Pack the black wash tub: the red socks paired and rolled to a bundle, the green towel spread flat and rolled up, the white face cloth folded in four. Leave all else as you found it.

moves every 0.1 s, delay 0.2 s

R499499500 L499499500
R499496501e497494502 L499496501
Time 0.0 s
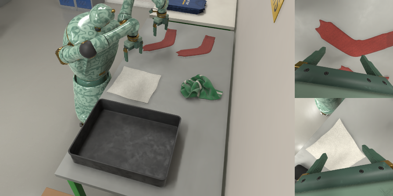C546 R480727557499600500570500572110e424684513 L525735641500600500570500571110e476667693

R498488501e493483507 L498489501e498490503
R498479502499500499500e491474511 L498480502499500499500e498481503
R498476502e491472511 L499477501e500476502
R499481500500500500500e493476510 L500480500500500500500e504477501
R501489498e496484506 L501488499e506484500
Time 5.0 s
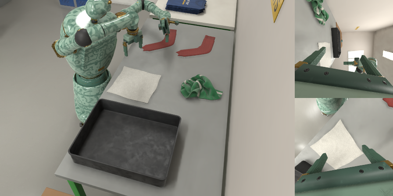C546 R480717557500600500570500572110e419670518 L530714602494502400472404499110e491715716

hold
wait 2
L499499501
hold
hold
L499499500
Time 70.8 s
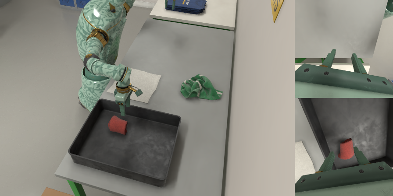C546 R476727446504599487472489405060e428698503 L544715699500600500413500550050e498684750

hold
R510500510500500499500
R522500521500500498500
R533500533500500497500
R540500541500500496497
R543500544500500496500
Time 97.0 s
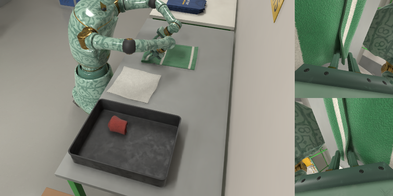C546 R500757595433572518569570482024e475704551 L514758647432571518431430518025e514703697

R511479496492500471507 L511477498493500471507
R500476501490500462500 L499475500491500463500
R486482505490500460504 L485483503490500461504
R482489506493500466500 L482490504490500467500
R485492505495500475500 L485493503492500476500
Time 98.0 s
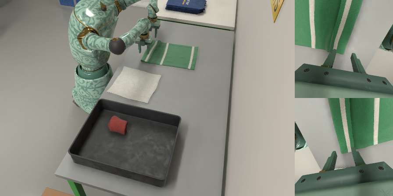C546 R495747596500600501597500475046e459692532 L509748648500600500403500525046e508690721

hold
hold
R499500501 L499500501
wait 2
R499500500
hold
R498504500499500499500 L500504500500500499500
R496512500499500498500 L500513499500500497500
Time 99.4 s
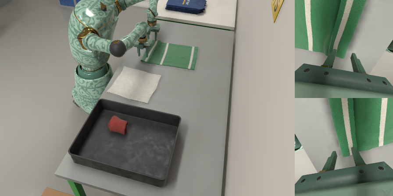C546 R494756596503600499597496475046e460696531 L510756647503600500403503525046e509694720

R498504501 L498504500
R497501500500500500476 L497501500499500499480
R496500500 L496500501
R496500501500500500490 L496499501500500500490
R497500501500500500490 L497499501
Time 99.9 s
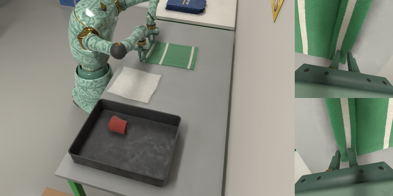C546 R493761596505600498597494475023e460699531 L509761647506600499403506525023e510697720

R497500501500500500493 L497500501500500501493
R497500501500500500493 L497500501500500501493
R496499501500500500495 L496499501
R496496501500500501495 L496496501
R494490502501500505495 L493490502501500504500
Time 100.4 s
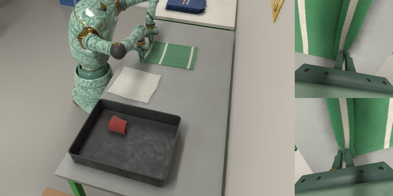C546 R491761596506600498597494475010e460699531 L508761648505600499403506525008e510697720

R493483503502500510500 L488482504503500510500
R492478503504500515500 L486477505504500515500
R494478503505500519500 L488477505505500519500
R502485501506500521500 L497485502506500522500
R511496498506500524500 L509496498506500524500
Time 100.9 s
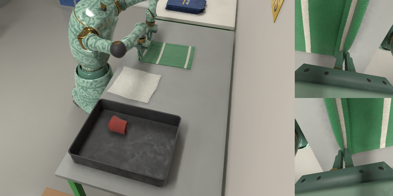C546 R488754597492600502596508475008e460696532 L503754649493600502404492525008e509695721

R517505495506500525500 L517505496506500524500
R518510494506500523500 L519510495506500523500
R517512495505500521500 L518512496506500521500
R515515495505500520500 L516514496505500519500
R513514496504500517500 L514514497504500516500
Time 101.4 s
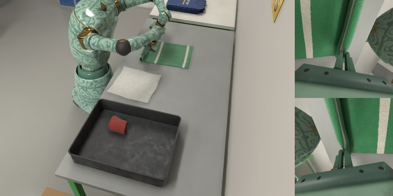C546 R494753596452587512584550478005e468698540 L508753649452587513416450522007e512697710

R511512497503500513500 L511512498504500513500
R507507497502500508500 L507507499503500508500
R503504498 L504503499
R501501499500500500510 L501501499500500500505
R500500500499499500504 L500499500
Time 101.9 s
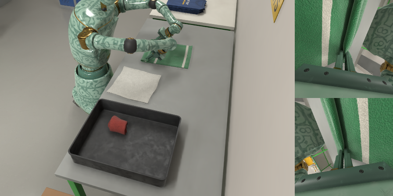C546 R501759594430569519566573482005e476705554 L515759647430569518433427517007e514703694

R500499500500499500511 L500498501500500500507
R500500499
R500500499499500499512 L500499500500500500510
R500500500 L500498500
R504496498497500490512 L504494500498501490511
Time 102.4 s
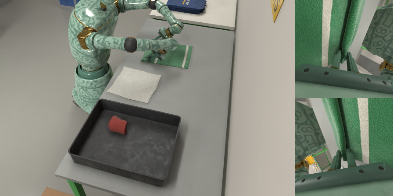C546 R502758594429568519566574483017e477704555 L515758647429568518434427517019e513703693

R510482497493499474500 L510481498494501474500
R506478498490500463508 L505477499491500463508
R491480504490500459500 L490479502489500461500
R480486507491500462504e470489461 L479487504489500463503
R480491507493500469500e476493472 L479492504491500470500
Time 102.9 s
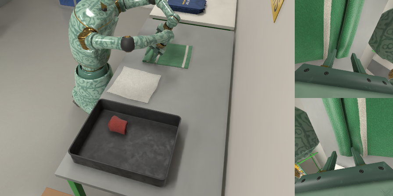C546 R504752593453588511585548477046e471696546 L518752646454588513415452522047e512695704

R485495505495500478500e484493484 L484495504494500479500
R491497503498500490500 L491497502497499490500
hold
hold
hold
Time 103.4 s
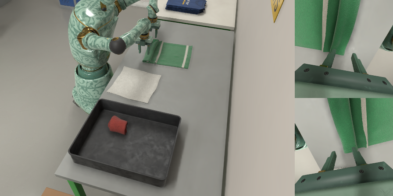C546 R495748596501600500597499475050e460691533 L509748648501600500403501525050e507690721

R501507500499500498500 L499508501500501498500
R503516499498500495497 L500518501500501495497
R503523499498500494500 L501524501499500495500
R502524499499500494500 L501524500499500495500
R500520500 L500520500499500496500
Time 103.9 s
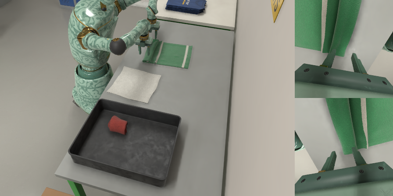C546 R496752596503600498597496475049e460693533 L510752648504600500403504526047e508691721

R499514500500500498488 L499514500499500497489
R498507500 L498506501
R497501500499500499489 L497502502500500500488
R496499501 L497500501
R496500501500500500490 L497500501501500500490
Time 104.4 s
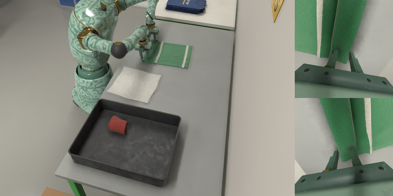C546 R497761596510600497596490475035e461698532 L510761648510599498404510525036e509696721

R496500501500500500490 L496500501500500500490
R497500500500500501492 L496500501500500500492
R496499501500500501492 L496500501500500501492
R496500501500500501495 L496500501501501501495
R496498501501500501495 L496498502501501501495
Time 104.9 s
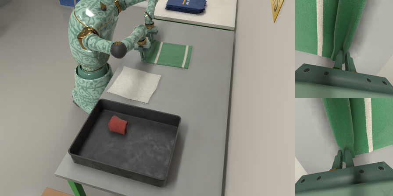C546 R495760596510599497596489475010e461697532 L508760649510599498404511525010e509695721

R495495501501500503500 L495495503501500503500
R490487504502500509500 L491487505503499510500
R486479507504500516500 L487479506504500516500
R486477506505501520500 L488476506505500520500
R491480505505501522500 L492479505506500522500
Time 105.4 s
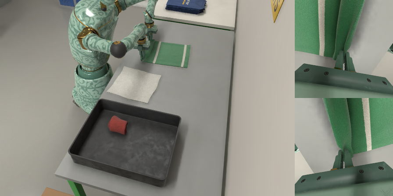C546 R493757597504600499597496475007e461696532 L506758650503600500403503525007e509694722

R503490501506500524500 L504490501507500524500
R514501496507500525500 L515501497507500525500
R519509494507500525500 L519508495507500524500
R519511494506500523500 L519511495506500522500
R517513495505500520500 L518514496506500520500
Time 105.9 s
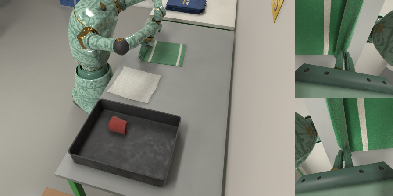C546 R492750598464593509590537476007e465696538 L506750651463592510411462524007e510694716

R516516495504500519500 L517515497505500519500
R513514495503500516500 L514514497504500515500
R509510497503499511500 L510511498503500511500
R505505498501499505500 L505505500502500505500
R502503499500500502503 L502502500501500501503
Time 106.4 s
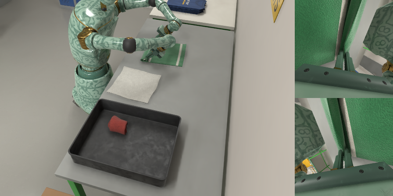C546 R502757596432572518569570481007e476703553 L515757648432571518431430518007e513701697

R500500499 L501500501
R500499499500500500509 L500499501501501499510
R500497499
R499498500499499499510 L499498500500500500509
R499498500 L500497500
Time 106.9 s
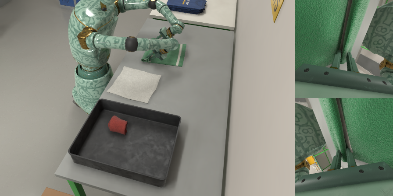C546 R503758595429567519565574482018e477704558 L517758648429568519435426517019e513702693

R501498499499500497511 L501496500499500497511
R506487498496500483500 L506486499496501483500
R510479497491500468508 L509478498492500468508
R498476501490500461500 L497476500490500462500
R483483507491500461504 L482484504489500462504
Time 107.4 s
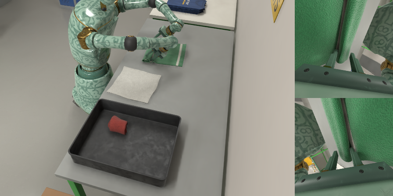C546 R504755595436575516572566481039e476701554 L518756648436575518428433519038e513699696

R479490508492500466500 L478490504490500467500
R480493507494500473500 L480493504492500473500
R486495504496500483500 L486496503495500484500
L493498502498500494500
hold
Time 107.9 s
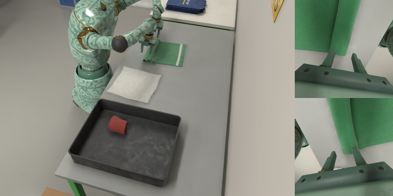C546 R498748597494600501597506475050e462690536 L512748649494600502404494526050e507689720

hold
R500508500499500497497 L499508499500500497497
R501517499498500493500 L498517499499499492500
R502524499498500491500 L498524499498499491500
R501525499498500491500 L499525499497500492500
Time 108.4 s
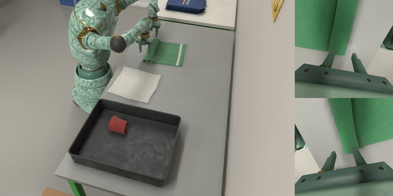C546 R497748597502600499597498474047e460690534 L510749650502600500403501526047e507689722

R500521500499500494500 L499521500498500494500
R499513500500499496488 L499514501499500496488
R498506500 L498506500
R496502501500500500488 L497501501500500499490
R496501501 L497500501500500500490
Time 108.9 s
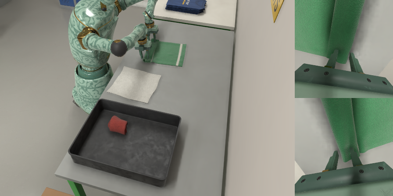C546 R498760597514599496596485475035e461695533 L510760649514599497404515525035e508694722

R496500501500500501490 L496500501500500501490
R496499501500500500490 L496500501500500501490
R496500501500500500492 L496499502500500500490
R496500501500500501493 L496499502501500500492
R496499501500500501493 L496499501501500501492
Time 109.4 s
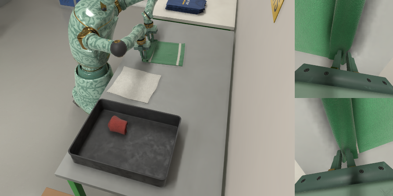C546 R496760597515599496596484475015e461695532 L509760649515599496404516525017e508694723

R496497501500500502500 L496497501501500502492
R495494501501500505500 L496494502501500505500
R490486504503500512500 L492486504503500512500
R485479506504500519500 L488478506505500518500
R486477507505500523500 L489476506506500522500
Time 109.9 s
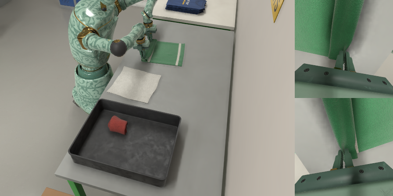C546 R494758597512599497596488475007e461695533 L507758650512599498404512525006e508693723

R491480506507500525500 L495479504506499525500
R504490501507500526500 L506490500506499526500
R515501496507500525500 L516501496506500525500
R520508494506500524500 L521508495506500524500
R520512494505500522500 L520511495506500522500
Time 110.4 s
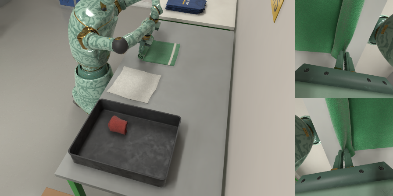C546 R490749600472596507593529476006e464693537 L504749652472596508407471524006e508692720

R519514495505500520500 L518514496506500520500
R517516494504500518500 L517516496505500518500
R513514495504500515500 L515514496504500515500
R510510497503500511500 L511510498503501510500
R506506498501500506500 L506506499502501505500
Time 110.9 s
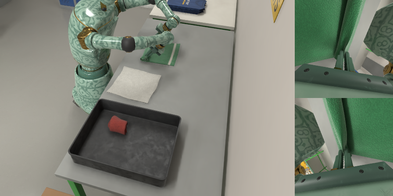C546 R501755597436575517573566481006e475700552 L515755649436575517427434518006e513699701

R503502499500499501503 L503502500501500501504
L501500500
R500499500499500500510 L500498500500500499511
R499497500 L499497500
R499497500500500500509 L499497501500500500510
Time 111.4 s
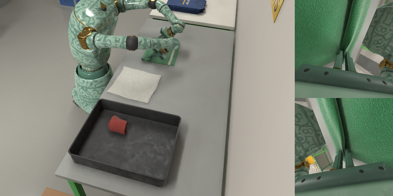C546 R505758596429568519566574483009e478704560 L518758648429567519434426516010e513702692

R499497500 L499497501
R500496499499500497511 L501496500499501497510
R506486498495500483500 L505485499496501483500
R509477497491499468508 L508475498492500468508
R498476502490500461500 L497476500490500462500
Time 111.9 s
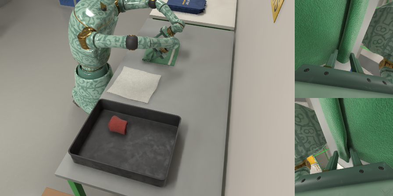C546 R504756596429568518566573482038e478703559 L519756649430569519433427517038e513701693

R483484507491500462504 L482485503490500464504
R478490507493500467500 L477492505491500468500
R479492507494500473500e479491476 L479493505492500473500
R485494505496500482500e487495486 L484495504495500483500
R493498502499500492500e495500494 L492498502498500493500
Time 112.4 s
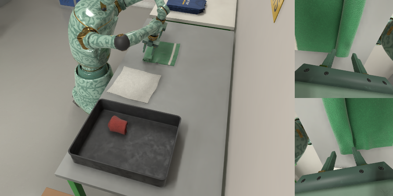C546 R501748597483599504595517475050e464690539 L515748649484599505405483525050e508689717

hold
hold
R499501501499500500500 L499501500500500500500
R499508501498500496500 L498508502499500496500
R500517501497500492500 L497517503498500492500
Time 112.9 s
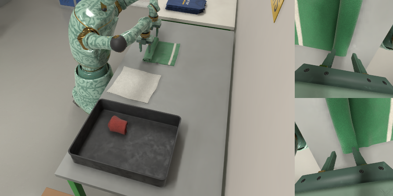C546 R497747598500600501597500475050e461689535 L511747650500600500403500526050e506688722

R500523501497500490500 L497524502497500490500
R500525502498500490500 L497525502497500490500
R499521501498500493500 L498522501498500492500
R499514501499500496487 L499514500499500495486
R498506500 L498507501
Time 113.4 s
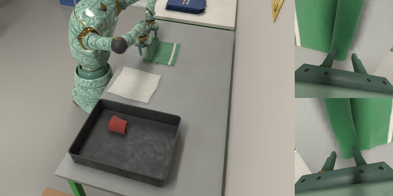C546 R498756599513599496596486475050e462693535 L510756651513599497404513525050e507692725

R496501500500500499474 L496501501500500500485
R496499501 L496499501
R496500501500500500490 L496499501500500500490
R496500501500500501490 L496499502500500500490
R496499501500500501491 L496500502500500500491
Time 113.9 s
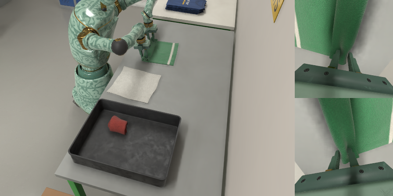C546 R497759599518598495595481475025e462694535 L509759651518598496405518525026e507693725

R496499501500500501491 L496500502500500501491
R495500501500500501493 L496499501501500501494
R495498500500500502493 L496498501501500503494
R494494500501500506494 L495495502502500506494
R490486502503501513494 L492486503504499513495
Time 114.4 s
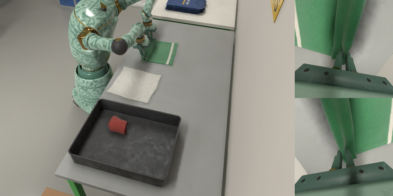C546 R495759600518598495595482475012e462694535 L507759652518598495405518525011e507693725

R486477503505501521494 L488476503505500520495
R488475502507500525500 L490474502506500525500
R493480501508500527500 L496479500507500527500
R506492498507500527500 L508491497507500527500
R517502495506500526500 L518501495507500526500
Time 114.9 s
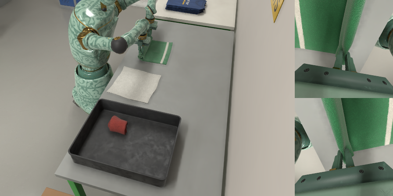C546 R490750601491600502596510474010e462692535 L503750653491600502404491525010e507691724

R521508494506500523500 L522508495506500524500
R520511493506500521500 L521512495506500521500
R519514493505500520500 L519514496505500519500
R518516494504500519500 L518516496505500517500
R514515495503500515500 L516515497504500514500
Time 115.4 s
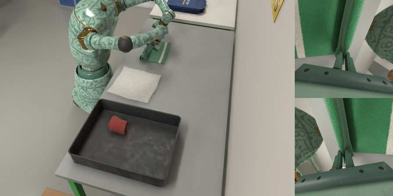C546 R498750598447584514581554478010e471696546 L512751650447584514419445521010e511695709

R510511496502500510500 L512511498503501510500
R506506497501499505500 L506506499502501505500
R503503498500499502510 L503503500501501502510
R501500499
L500499501
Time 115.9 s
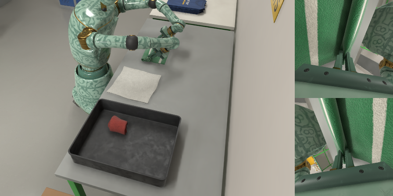C546 R505757596429568519565574482010e478704561 L519757648429568518434426517010e513701692

R499497500 L499497501
R499497500500500499510 L499496501500500499510
R499497500
R500495500499500497511 L501495500500500497511
R505485498495500484500 L505485499496500483500
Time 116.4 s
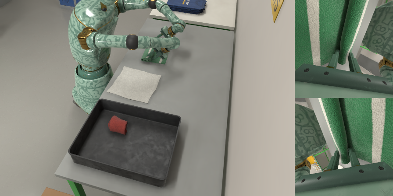C546 R506756596429568519565574482030e479703561 L519756649429568519435426517030e513701692

R508476497491500469506 L508475498492500468506
R497475502490500462500 L496476501490500463500
R484484507491500463500 L482485504490500464500
R478491508493500467504 L477491505491500468503
R478493508494500472500 L477493505492500473500
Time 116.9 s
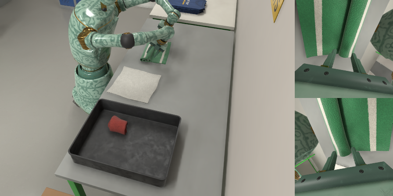C546 R506749596458590509587543476046e471693548 L520749649459590512412457523047e511691707

R483495505496500481500 L482495504495499482500
R491497503498500492500 L491498502498499492500
L498500500500500499500
hold
R499500500
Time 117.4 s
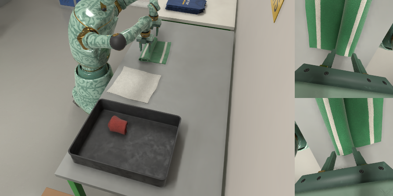C546 R497746599500600500597500474050e461687536 L511746651500600500403500525050e506687723

hold
R499501500 L499501501500500500500
R495505500499500497500 L495505501499500497500
R490510501498500494500 L490510501499500494500
R485515502498500491500 L484515502498500491500
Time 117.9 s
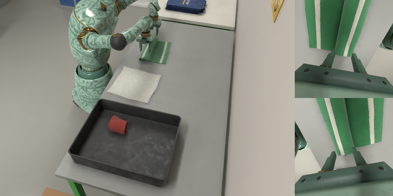C546 R497746599499600500597501474050e461687536 L511746651499600500403499525050e506687723

R484519502498500490500 L482519503497500490500
R488520501498499491500 L487520502497500491500
R494518501498499493500 L494519501498500493500
R498515501499500495500 L498516500499500495500
R499511501499500497488 L499511500499501497489
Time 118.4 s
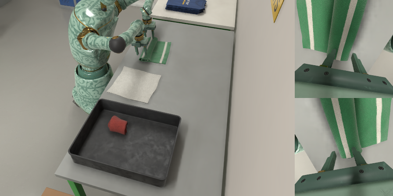C546 R491755599514599496596485475050e460690533 L505755652515599496404515525050e506690725

R498505500499500498500 L498505500499501498500
R497501501500500499487 L497501501500500499483
R496499501 L496499502
R496498501500500500490 L497498501500500500490
R496498501500500500490 L497498501500500500490
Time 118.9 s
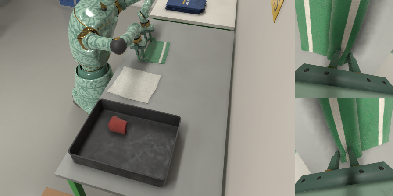C546 R491759599520598494595479475026e461692534 L504760652520598494406521525026e507692724

R496498501500500501492 L496498501500500500492
R496498501500500501492 L496498501500500501492
R496498501500500500494 L497498501500500501495
R496497501501500502494 L497497501501500502495
R496493501501500506495 L496493501502500505500
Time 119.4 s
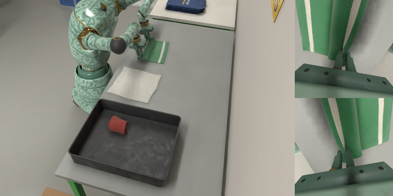C546 R489759600520598494595480475012e460691534 L502759652520598495405521525010e507692725

R498486501503500513495 L498485502504500513500
R499478503505500519495 L499477504505500520500
R501474503506501523500 L501474503506500523500
R503476502506500524500 L503476502506500524500
R510487499506500523500 L509487499506500523500
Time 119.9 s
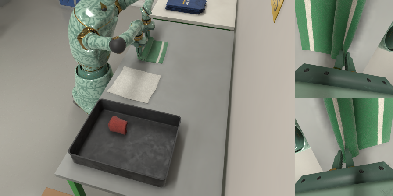C546 R487753600502600499597497474011e460690534 L501753653502600500403502526009e506690725

R516499496506500522500 L517499497506500522500
R520506494505500521500 L521506495506500521500
R521508494505500519500 L520507495505500520500
R519511494504500518500 L519510496505500518500
R517513494504500517500 L518513496505500516500
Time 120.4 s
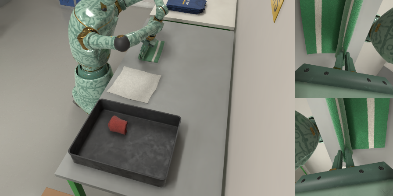C546 R494747600461592510588540476010e466692541 L508747652461592510411460523008e509691716

R517516494504500516500 L518515496504500515500
R516516495503500514500 L517515496504500514500
R512513496502499512500 L513513497503500512500
R509509496502499509500 L509510498502501508500
R506505498 L506505499502501504500
